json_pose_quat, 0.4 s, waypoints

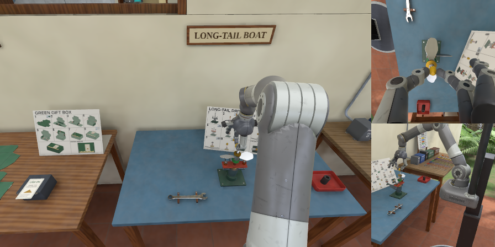R 651 -130 288, 3 0 -100, 100 0 3, 14, tips 0 -20 175, 30 95 176, 0 17 177, -30 94 176. Base. Camera 25 154 928, 78 -2 -63, -3 -100 0
{"arm": {"position": [0.651, -0.130, 0.288], "rotation": [0.011, 0.707, 0.707, 0.011], "gripper": 0.014, "thumb": [0.000, -0.020, 0.175], "index": [0.030, 0.095, 0.176], "middle": [0.000, 0.017, 0.177], "ring": [-0.030, 0.094, 0.176]}, "base": [0.000, 0.000, 0.000]}

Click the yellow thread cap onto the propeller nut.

{"arm": {"position": [0.649, -0.141, 0.274], "rotation": [0.007, 0.702, 0.712, 0.008], "gripper": 0.000, "thumb": [0.000, -0.011, 0.172], "middle": [0.000, 0.003, 0.172]}}
